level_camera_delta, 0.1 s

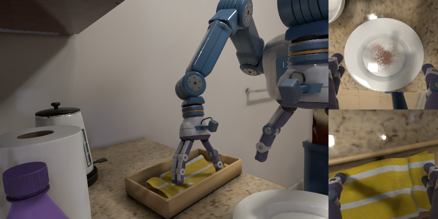R 79 252 553, 4 96 -29, -82 -13 -55, 126, tips 0 -72 146, 12 74 146, -12 73 146. L 205 139 310, 0 100 0, -58 0 81, 126, tips 0 75 145, 12 -74 147, -12 -74 147. Camera 302, -1 14 99, 100 6 0

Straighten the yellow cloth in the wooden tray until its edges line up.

R503501504500500501500t500499500i500499500m500500500 L500500500500500500500
